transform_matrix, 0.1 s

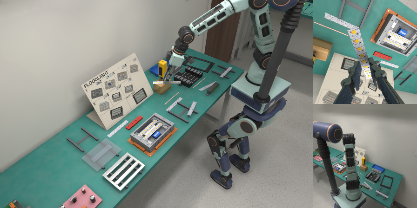R 325 466 254, 20 27 -94, -78 63 2, 21. Base. Camera -492 1201 1112, 56 -46 -69, -64 -77 -1
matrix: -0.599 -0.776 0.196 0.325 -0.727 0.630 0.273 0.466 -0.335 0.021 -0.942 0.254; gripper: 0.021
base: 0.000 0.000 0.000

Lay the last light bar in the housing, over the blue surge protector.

matrix: -0.473 -0.870 0.141 0.295 -0.814 0.493 0.306 0.505 -0.336 0.030 -0.941 0.232; gripper: 0.019
